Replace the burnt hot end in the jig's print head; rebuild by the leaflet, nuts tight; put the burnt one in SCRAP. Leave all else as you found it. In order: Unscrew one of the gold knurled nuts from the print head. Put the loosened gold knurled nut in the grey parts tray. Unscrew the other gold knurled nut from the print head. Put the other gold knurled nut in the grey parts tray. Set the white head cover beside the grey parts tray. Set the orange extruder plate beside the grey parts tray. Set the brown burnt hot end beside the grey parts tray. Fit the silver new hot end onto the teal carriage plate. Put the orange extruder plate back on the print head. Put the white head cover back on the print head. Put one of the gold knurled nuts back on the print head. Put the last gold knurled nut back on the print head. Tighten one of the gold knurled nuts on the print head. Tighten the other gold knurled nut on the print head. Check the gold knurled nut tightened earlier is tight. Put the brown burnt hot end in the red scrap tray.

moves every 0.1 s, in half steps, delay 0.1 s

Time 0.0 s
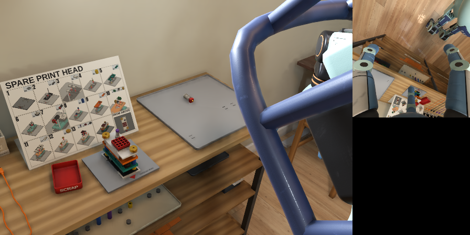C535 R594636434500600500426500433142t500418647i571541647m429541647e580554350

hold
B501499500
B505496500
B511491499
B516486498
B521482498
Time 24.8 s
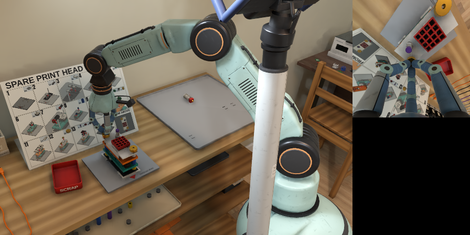C535 R449673477500600500440500420004t500490647i509505647m491506647e527578455

R500500500500610500500
R500500500500608500500
R500502500500610500500
R500502500500608500500
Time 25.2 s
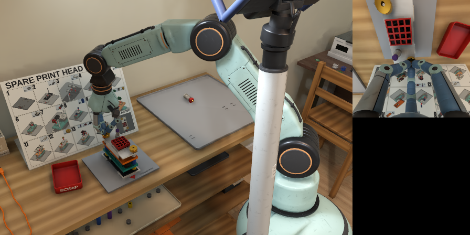C535 R449673477500600500400500501004t500490647i508505646m491505646e527578455

R500500500500612500500
R500500500500610500500
R500500500500610500500
R500500500500610500500
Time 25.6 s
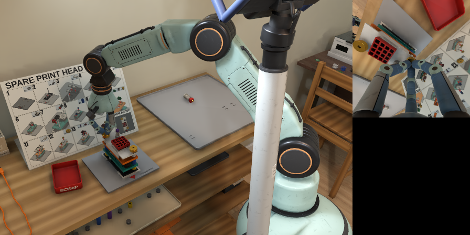C535 R449673477500600500434500575004t500490647i508505646m491505646e526578455

R500500500500612500500
R500502500500600500500
R500510500501562501500
R500518500501514501500
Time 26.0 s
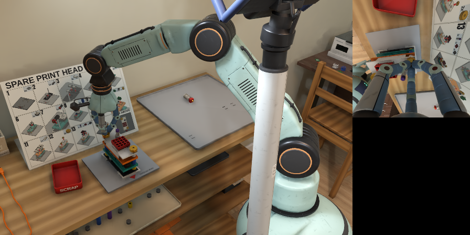C535 R449673477500600500505500600004t500490647i508505646m491505646e526578455

R500512500500456500500
R501512501499412499500
R501512501499392499500m500500501
R500512503501386499500
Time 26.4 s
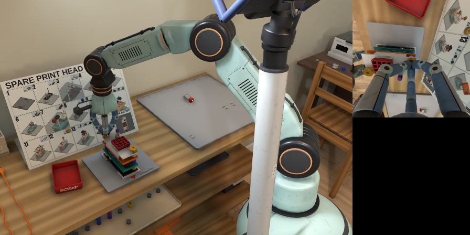C535 R449674477500600499467501594003t500491646i508505646m491505646e526578455

R500512503501386499500t500499501
R499512501500386500500t500499501i500500501
R500512503500386500500
R500512503500386500500
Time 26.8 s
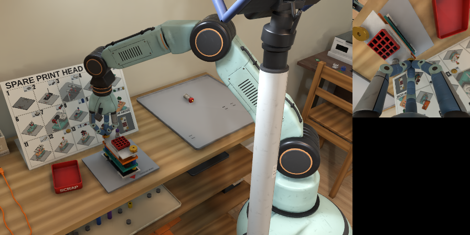C535 R449674477499600500408500538003t500491646i508505646m492504646e526578455

R500514503501386499500
R500514503501386499500i501500501
R499514501499388499500
R497514503499388499500t500498501m500501501
